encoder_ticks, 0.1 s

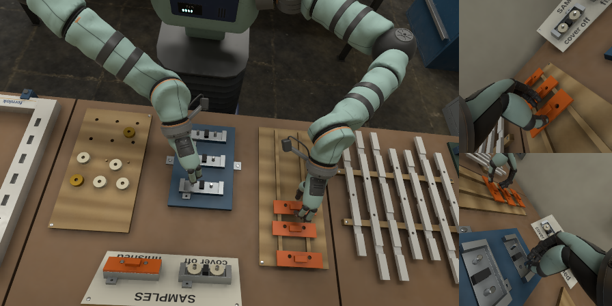R joints 124 39 -113 100 70 -46 101, 581 17 65, 12 5 -99, 91 39 13, 1, tips 13 33 104, 19 47 105, 6 47 104. L joints 84 72 -71 95 83 -68 72, 634 282 49, 0 -1 -100, -100 -3 0, 26, tips 12 -20 104, 20 -58 105, 5 -59 106. Torso joints 176. Camera 816 52 677, -44 8 -90, -5 99 11
3461,2491,764,3181,2846,1522,3192,1,13,33,104,19,47,105,6,47,104,3005,2865,1235,3124,2990,1275,2864,26,12,-20,104,20,-58,105,5,-59,106,176

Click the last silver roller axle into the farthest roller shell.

3353,2522,810,3262,2528,1399,3440,0,13,36,103,19,46,104,6,45,104,3005,2865,1235,3124,2990,1275,2864,26,12,-20,105,20,-59,105,5,-59,106,176
